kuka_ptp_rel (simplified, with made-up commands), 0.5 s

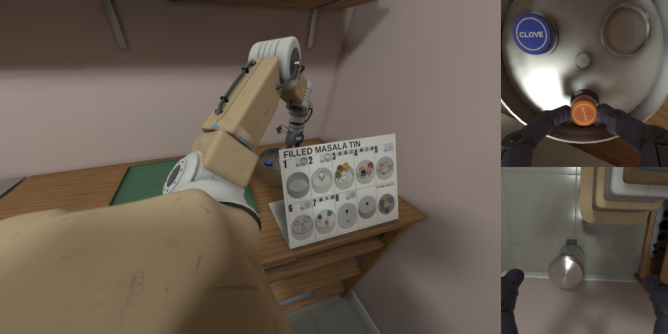R joints 116 34 -90 138 -84 24 105, 274 -212 125, 0 0 -100, 0 100 0, 126, tips 0 -74 146, 0 74 147. L joints -43 143 -24 71 -10 53 -19, 375 626 96, 0 0 -100, 85 53 0, 24, tips 0 20 146, 0 -20 146. Torso joints 474. Base. Head 75 35. Camera 47 87 500, 21 78 -58, 96 -27 0

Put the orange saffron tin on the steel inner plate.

R: PTP_REL {A1 0.00, A2 -0.05, A3 -0.01, A4 -0.06, A5 -0.01, A6 0.00, A7 -0.01}
L: PTP_REL {A1 -1.57, A2 -0.73, A3 0.86, A4 0.03, A5 0.32, A6 -1.44, A7 0.21}
L: GRIP(23.2)
L: SET_thumb({thumb_x 0.0, thumb_y 14.2, thumb_z 4.2})
L: SET_index({index_x 0.0, index_y -19.3, index_z 7.0})
